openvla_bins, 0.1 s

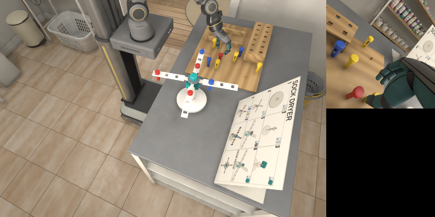R 299 -301 1013, 7 50 87, 66 63 -41, 34, tips 13 16 104, 18 62 106, 3 63 105. Base. Camera 1717, -7 -49 -87

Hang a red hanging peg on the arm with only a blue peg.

128 128 129 128 128 128 105 128 128 128 128 128 128 128 128 128 128 128 128
